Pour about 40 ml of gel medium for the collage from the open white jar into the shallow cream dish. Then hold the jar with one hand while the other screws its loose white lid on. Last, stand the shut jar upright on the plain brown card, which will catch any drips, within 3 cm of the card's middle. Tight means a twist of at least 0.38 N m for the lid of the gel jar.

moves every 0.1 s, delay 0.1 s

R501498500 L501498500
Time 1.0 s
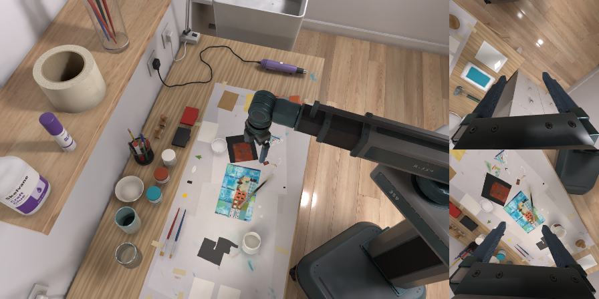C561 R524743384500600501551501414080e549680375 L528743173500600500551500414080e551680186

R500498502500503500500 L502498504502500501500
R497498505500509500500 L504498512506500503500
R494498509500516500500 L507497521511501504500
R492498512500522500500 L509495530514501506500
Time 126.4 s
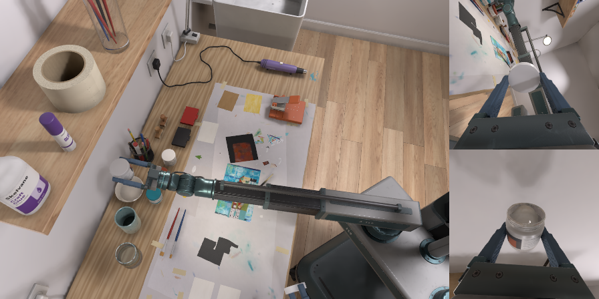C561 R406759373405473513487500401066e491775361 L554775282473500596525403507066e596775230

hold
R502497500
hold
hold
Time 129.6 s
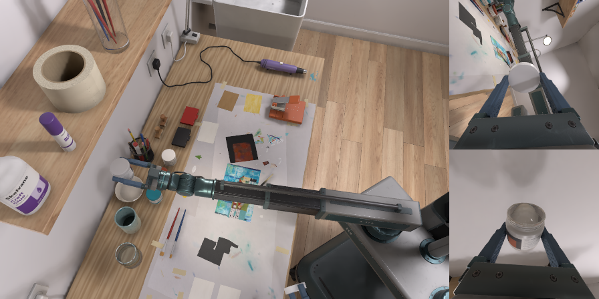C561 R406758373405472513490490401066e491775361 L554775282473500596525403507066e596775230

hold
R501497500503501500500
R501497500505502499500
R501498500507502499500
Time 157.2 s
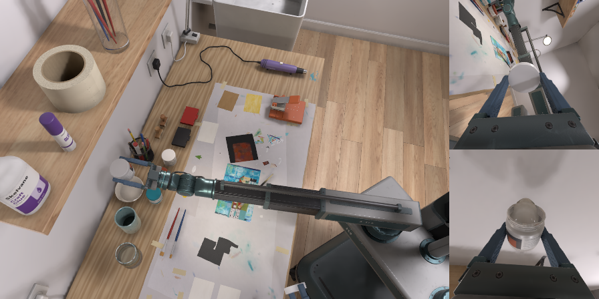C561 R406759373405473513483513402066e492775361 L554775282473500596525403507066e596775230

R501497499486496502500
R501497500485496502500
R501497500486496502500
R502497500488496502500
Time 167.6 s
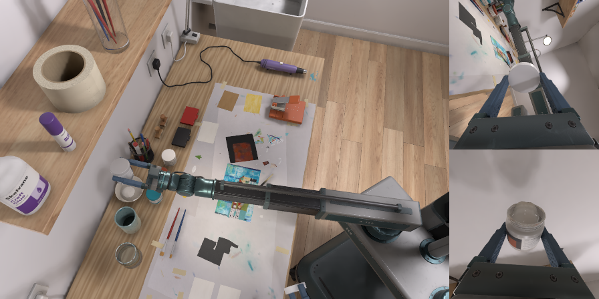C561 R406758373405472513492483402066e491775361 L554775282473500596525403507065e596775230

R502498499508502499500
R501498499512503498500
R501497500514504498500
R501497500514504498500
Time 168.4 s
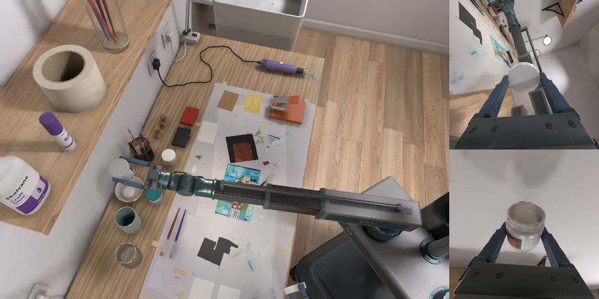C561 R406758373405472513482516403066e491775361 L554775282473500596525403507065e596775230

hold
R501498500497499500500
R501498500493498501500
R501497500489497502500
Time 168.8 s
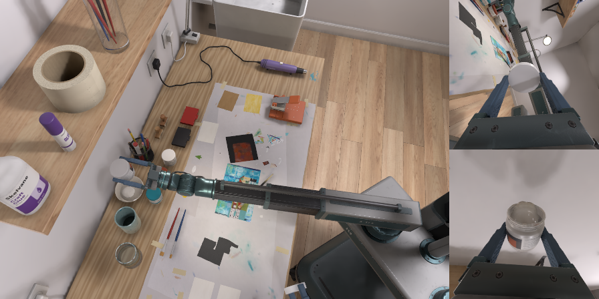C561 R406759373405473513483513402066e492775361 L554775282473500596525403507065e596775230

R501497499486496502500
R501497499485496502500
R501497499486496502500
R501497500488496502500
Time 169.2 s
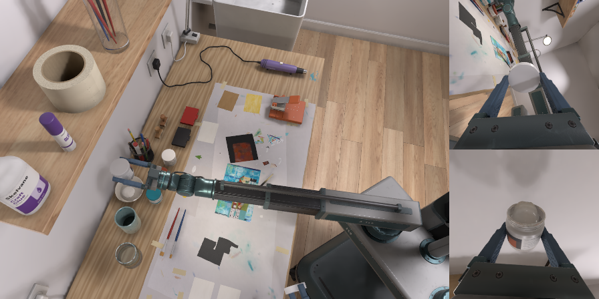C561 R406758373405472513489492401066e491775361 L554775282473500596525403507065e596775230

R502497500490497501500
R502497500494499501500
hold
R501498500504501500500
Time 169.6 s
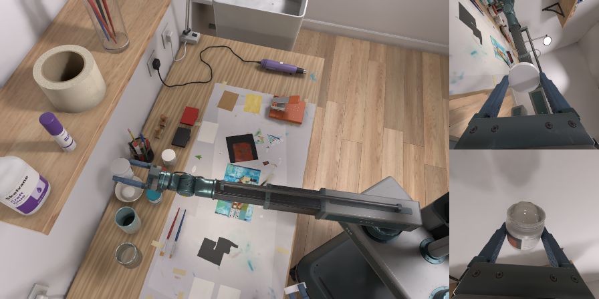C561 R406758373405472513492483402066e491775361 L554775282473500596525403507065e596775230

R501498500508502499500
R501498500512503498500
R501497499514504498500
R501497500515504498500
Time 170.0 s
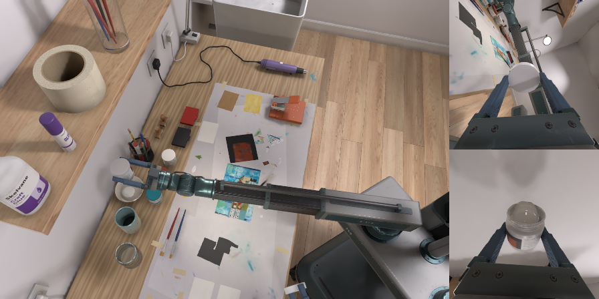C561 R406759373405473513487498401066e491775361 L554775282473500596525403507065e596775230

R501497500514504498500
R502497500512503498500
R502497499510503499500
hold
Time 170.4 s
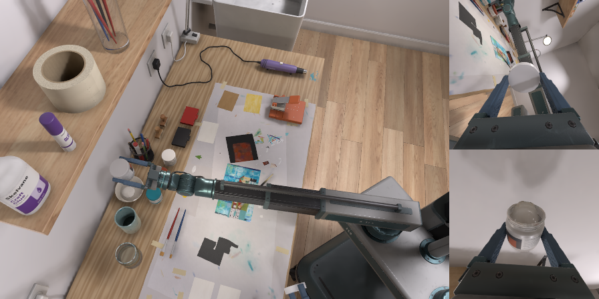C561 R406758373405472513483516403066e492775361 L554775282473500596525403507065e596775230

hold
R501498500497499500500
R501498500493498501500
R501497500489497502500
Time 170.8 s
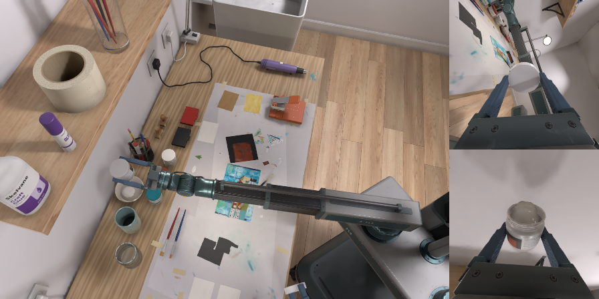C561 R406759373405473513483513402066e492775361 L554775282473500596525403507065e596775230

R501497499486496502500
R501497499485496502500
R502497500485496502500
R502497500487496502500
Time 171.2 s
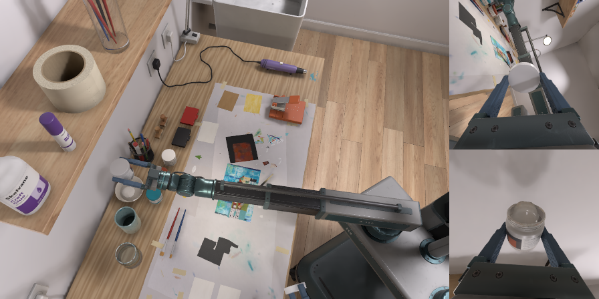C561 R406758373405472513489492401066e491775361 L554775282473500596525403507065e596775230

R501497500490497501500
R501497500495498501500
hold
R502498500504501500500
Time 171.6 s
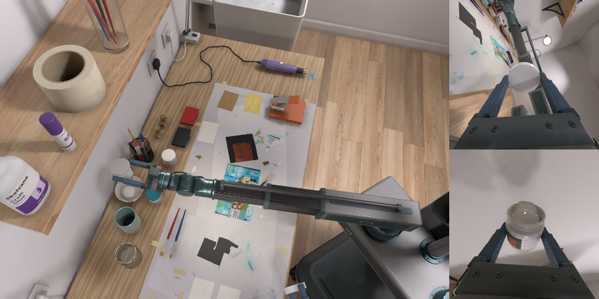C561 R406758373405472512492483402066e491775362 L554775282473500596525403507065e596775230

R501498500508502499500
R501498499511503498500
R501497500513504498500
R502497499515505498500
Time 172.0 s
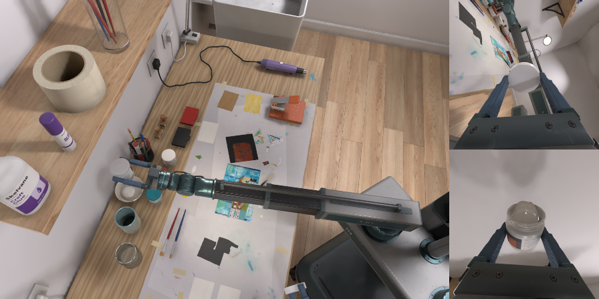C561 R406759373405473512488497401066e491775361 L554775282473500596525403507065e596775230

R501497500515504498500
R501497500513503498500
R501497500510503499500
hold
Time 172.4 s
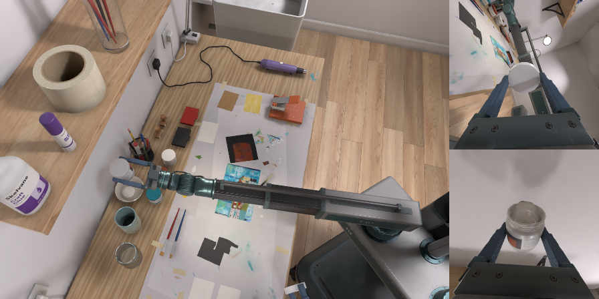C561 R406758373405472512483516403066e491775362 L554775282473500596525403507065e596775230

hold
R501498500497499500500
R501498500493498501500
R502497500489497502500
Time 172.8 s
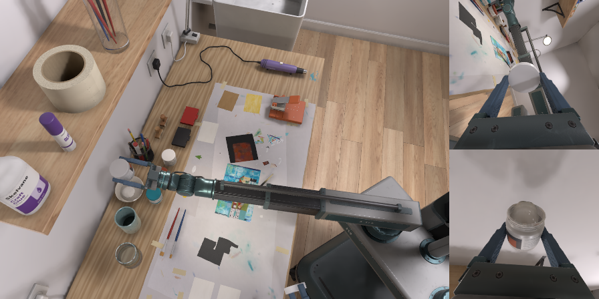C561 R406759373405473513483513402066e491775361 L554775282473500596525403507065e596775230

R502497500487496502500
R501497499491497501500
hold
hold
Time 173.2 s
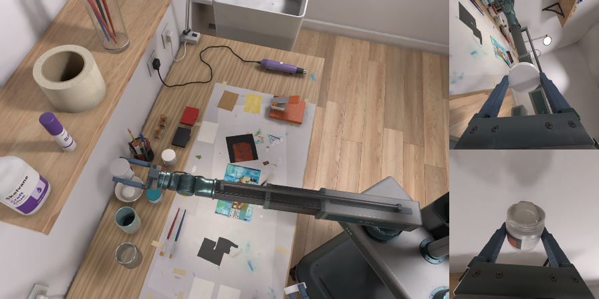C561 R406758373405472512487501401066e491775361 L554775282473500596525403507065e596775230

R502497500
hold
hold
hold
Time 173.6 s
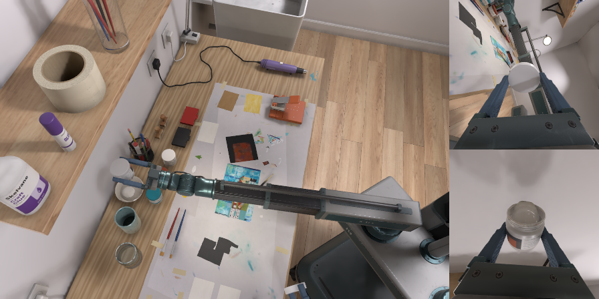C561 R406758373405472512487501401066e492775362 L554775282473500596525403507065e596775230

hold
hold
hold
hold
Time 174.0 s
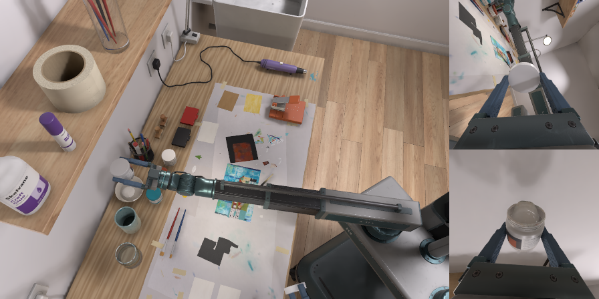C561 R406758373405472512487501401066e492775362 L554775282473500596525403507065e596775230

R501497500494499501500
R501497500488497502500
R501497499487496502500
R501498500490497501500
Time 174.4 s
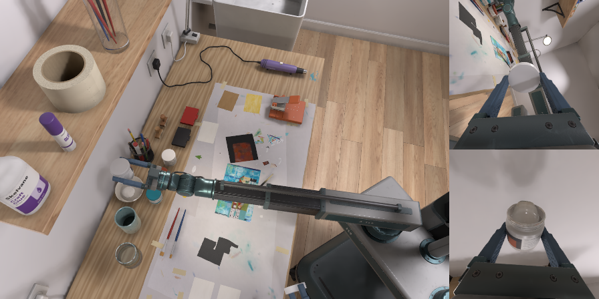C561 R406758373405472513491488401066e491775361 L554775282473500596525403507065e596775230

hold
hold
R502497499503501500500
R502497499507502499500
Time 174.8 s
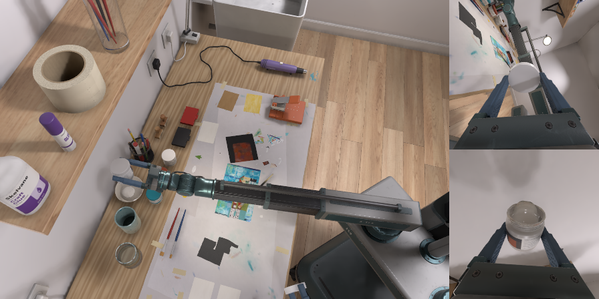C561 R406759373405473513491485402066e491775361 L554775282473500596525403507065e596775230

R501497499511503499500
R501497500514504498500
R501497500515504498500
R502497500514504498500
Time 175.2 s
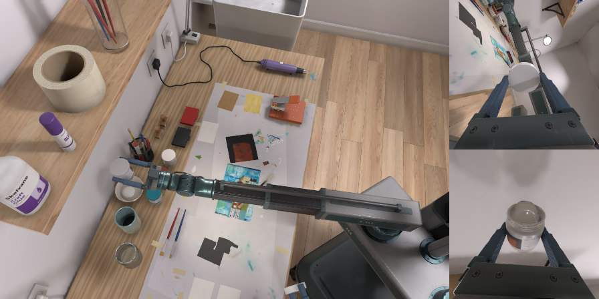C561 R406758373405472513486503401066e491775361 L554775282473500596525403507065e596775230

R501497500512504498500
R501497500510503499500
R501498499506501499500
hold
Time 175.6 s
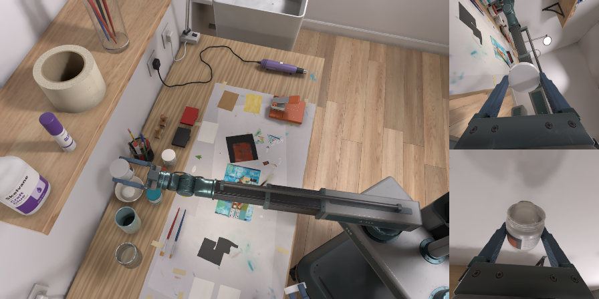C561 R406759373405473513482517403066e491775361 L554775282473500596525403507065e596775230

R502497500497499501500
R501497500492498501500
R501497500488497502500
R501497499486496502500
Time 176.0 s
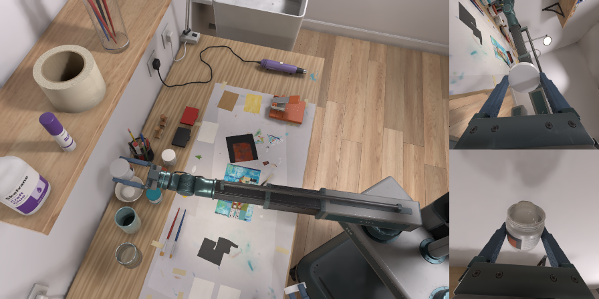C561 R406758373405472513485508402066e491775361 L554775282473500596525403507065e596775230

R502497499486496502500
R502498500486496502500
R501498500487496502500
R501497500490497502500
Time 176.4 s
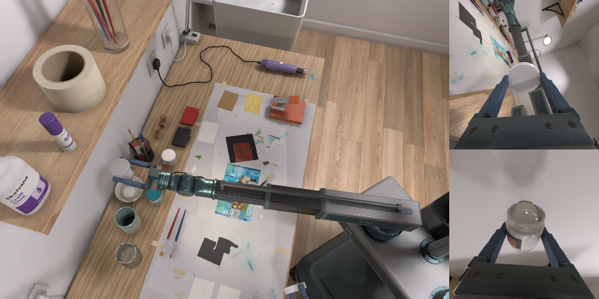C561 R406759373405473513491488401066e492775361 L554775282473500596525403507065e596775230

R501497500495499501500
hold
R501498499503501500500
R501497499507502499500
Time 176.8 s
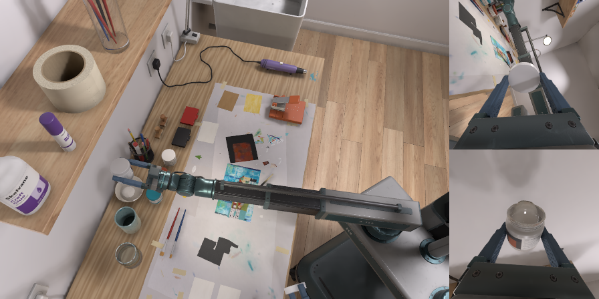C561 R406758373405472513491484402066e491775361 L554775282473500596525403507065e596775230

R501497500512503499500
R502497500514504498500
R502498500515504498500
R501498499514504498500
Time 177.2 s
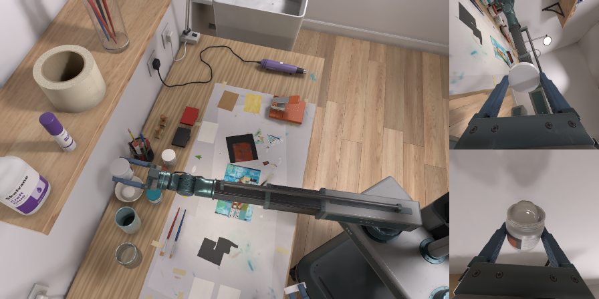C561 R406758373405472513486503401066e492775361 L554775282473500596525403507065e596775230

R501498500513504498500
R501497500510503499500
hold
hold
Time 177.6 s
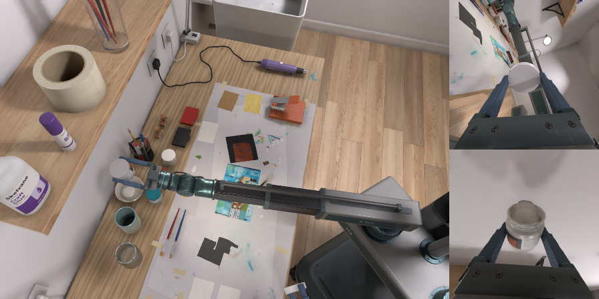C561 R406758373405472513482517403066e491775361 L554775282473500596525403507065e596775230

R502498499497499500500
R502498499493498501500
R501497500489497502500
R501497500486496502500
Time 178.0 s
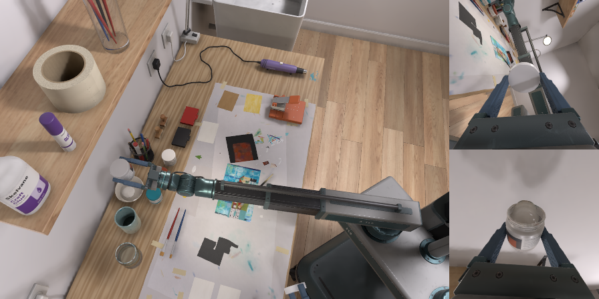C561 R406758373405473513484508402066e491775361 L554775282473500596525403507065e596775230

R501497500485496502500
R502497500486496502500
R501497499488496502500
R501497500490497501500
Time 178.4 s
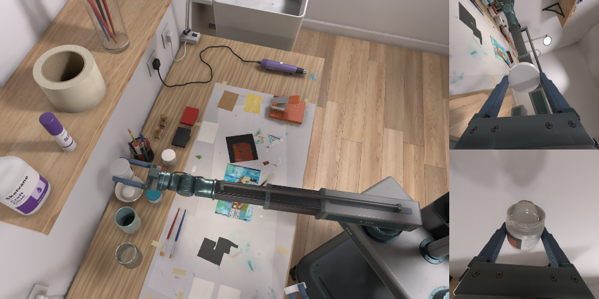C561 R406758373405472513490488401066e491775361 L554775282473500596525403507065e596775230

R501498500494498501500
R502497500499500500500
R502497500504501500500
R501497499508502499500
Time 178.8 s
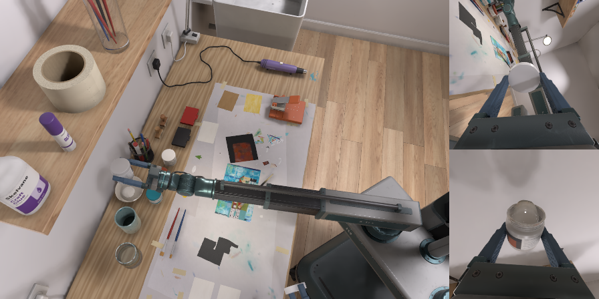C561 R406758373405472513491485402066e492775361 L554775282473500596525403507065e596775230

R501498500511503499500
R501498499513504498500
R501497500515504498500
R501497499515504498500
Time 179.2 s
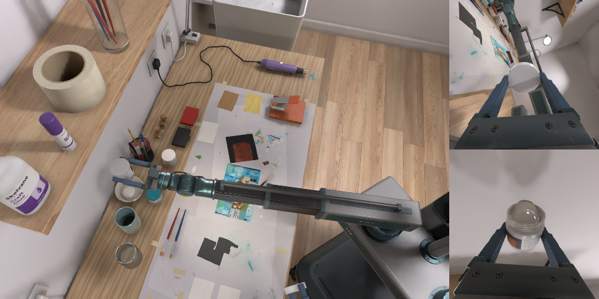C561 R406758373405473512486503401066e491775361 L554775282473500596525403507065e596775230

R501497500513504498500
R502498499509503499500
R502497500505502499500
hold
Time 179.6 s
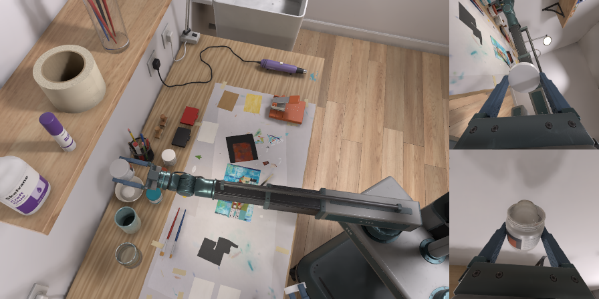C561 R406759373405473513482517403066e492775361 L554775282473500596525403507065e596775230

R501497500497499501500
R501497499492497501500
R501497500489496502500
R501498500488496502500
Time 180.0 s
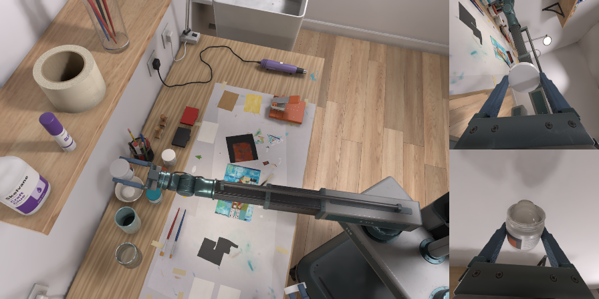C561 R406758373405472512485508401066e491775361 L554775282473500596525403507065e596775230

R501498500491498501500
hold
hold
hold
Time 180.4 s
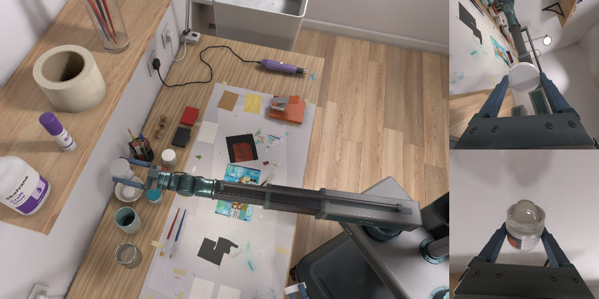C561 R406759373405473513487500401066e491775361 L554775282473500596525403507065e596775230

hold
hold
R502497500494498501500
R502497500489497502500
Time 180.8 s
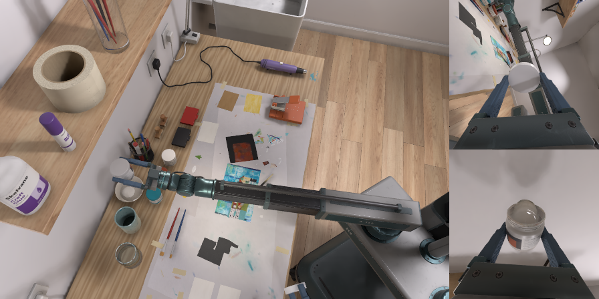C561 R406759373405473513488497401066e491775361 L554775282473500596525403507065e596775230

R501497500488496502500
R501497499490497502500
R501497500494498501500
hold
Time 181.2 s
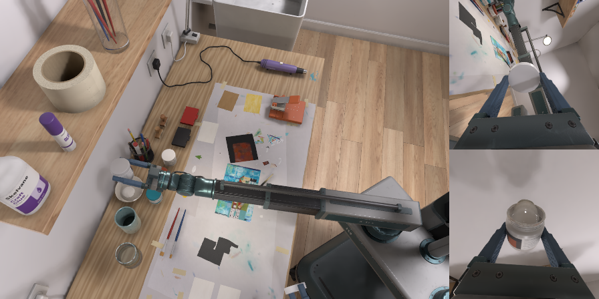C561 R406758373405472512492483402066e491775361 L554775282473500596525403507065e596775230

R501498500504501500500
R502498500508503499500
R502498499511504499500
R501497499513504498500
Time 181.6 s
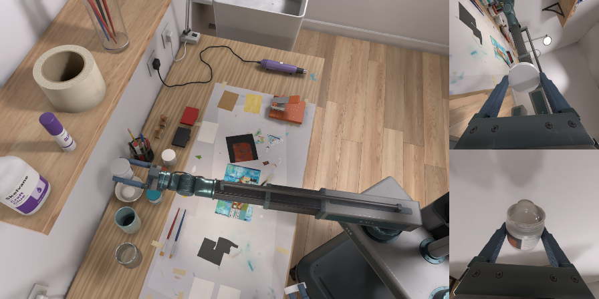C561 R406758373405473513489492401066e492775361 L554775282473500596525403507065e596775230

R501497500515504498500
R501497500515504498500
R501497500513503498500
R501497499510503499500
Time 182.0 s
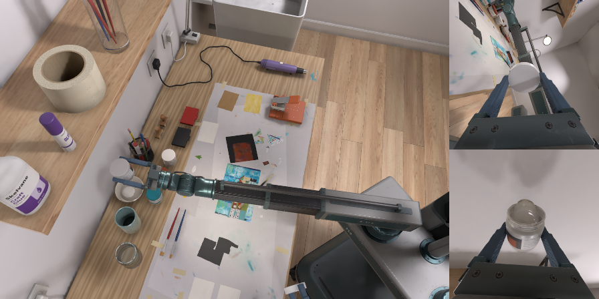C561 R406758373405472512483513402066e491775361 L554775282473500596525403507065e596775230

hold
hold
R502498500497499500500
R502498500493498501500
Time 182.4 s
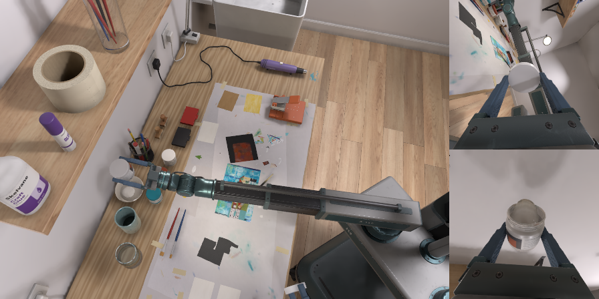C561 R406758373405472513482516403066e491775361 L554775282473500596525403507065e596775230

R501497500488497502500
R501497500486496502500
R501497500485495502500
R501497500486496502500
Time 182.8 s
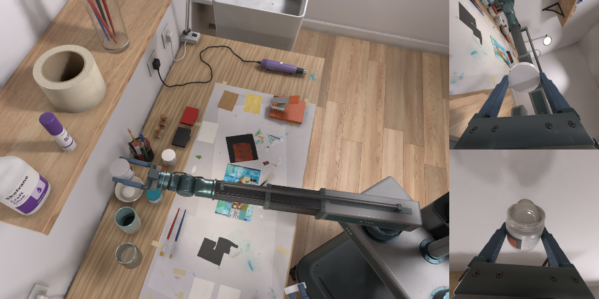C561 R406758373405472513488497401066e491775361 L554775282473500596525403507065e596775230

R501497499488496502500
R501498499490497501500
R502498500494498501500
hold
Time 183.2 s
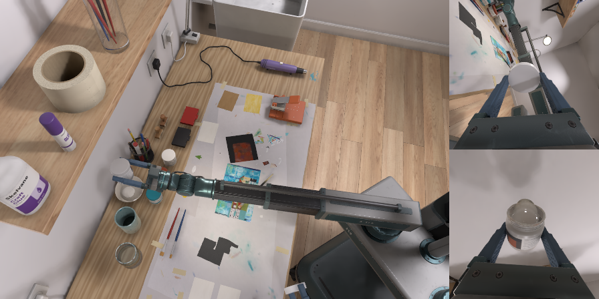C561 R406759373405473512492483402066e491775361 L554775282473500596525403507065e596775230

R502497500504501500500
R501497500508503499500
R501497500512504499500
R501498499514504498500
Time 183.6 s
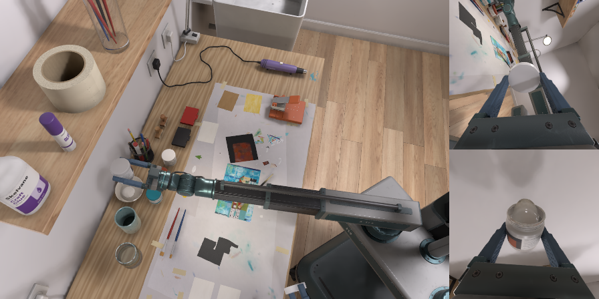C561 R406758373405472513489493401066e491775361 L554775282473500596525403507065e596775230

R501498500514504498500
R501497500514504498500
R501497500513503499500
R502497500510503499500
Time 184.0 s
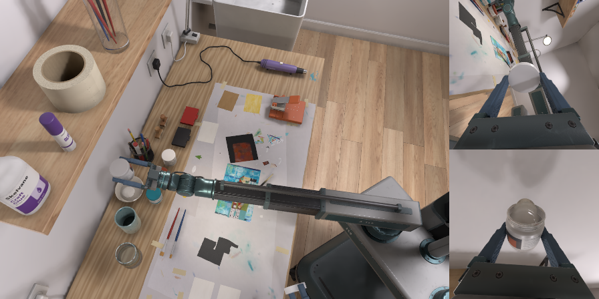C561 R406758373405472512483513402066e491775361 L554775282473500596525403507065e596775230

R502498500506502499500
R501498499501500500500
R501497499496499501500
R501497500492498501500
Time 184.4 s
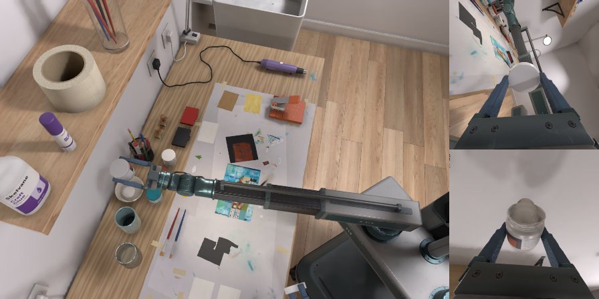C561 R406758373405472513483515403066e491775361 L554775282473500596525403507065e596775230

R501497500489497502500
R501497500487496502500
R502497499486496502500
R502498500485496502500
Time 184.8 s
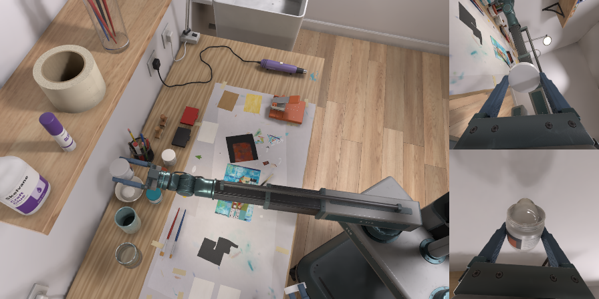C561 R406758373405472513487498401066e491775361 L554775282473500596525403507065e596775230

R501498500487496502500
R501497500490497501500
R501497499495498501500
hold
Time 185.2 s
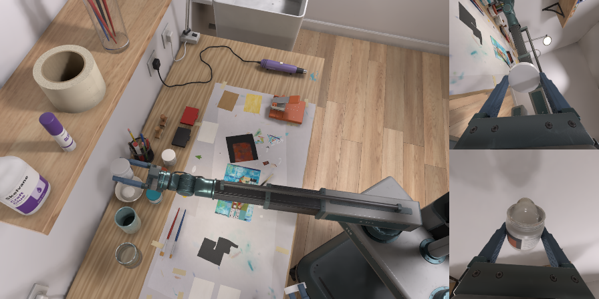C561 R406758373405472513492483402066e491775361 L554775282473500596525403507065e596775230

R501497500504501500500
R502497500508503499500
R502498500511504498500
R501498499513504498500
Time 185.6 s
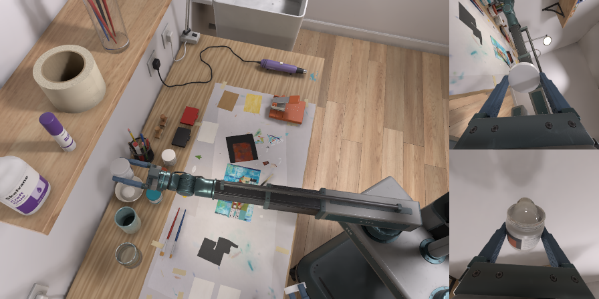C561 R406758373405472513489493401066e492775361 L554775282473500596525403507065e596775230

R501497500515504498500
R501497500515504498500
R502497500512503498500
R501497500510503499500
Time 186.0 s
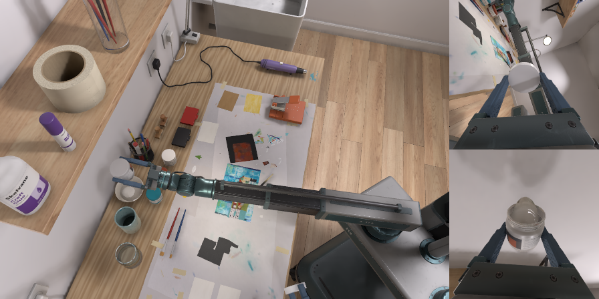C561 R406758373405472513483513402066e491775361 L554775282473500596525403507065e596775230

R501497500
hold
R502498499496499500500
R502498499492498501500
